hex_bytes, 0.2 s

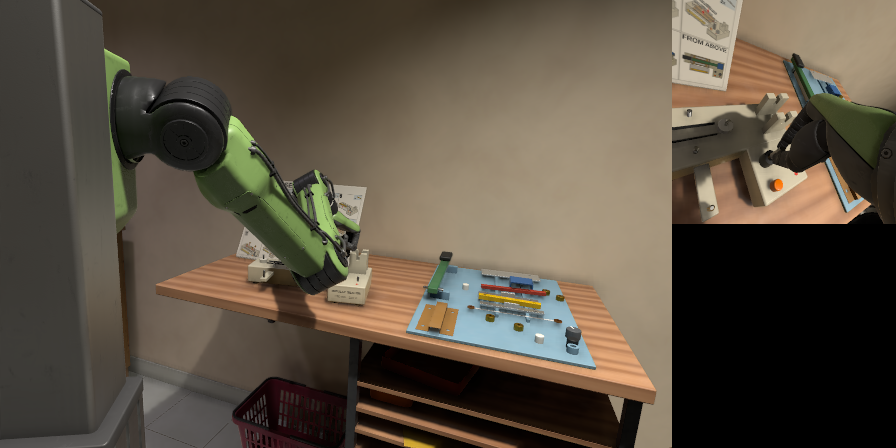R 26 305 1064, 2 100 0, 85 -1 53, 0, tips 16 37 125, 16 56 126, 7 45 63, -10 43 56. Base. Camera 1235, 1 20 98, 100 -4 0

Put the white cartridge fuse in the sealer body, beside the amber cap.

800800800800800800FFF800800800800800800800800800800800800800800800
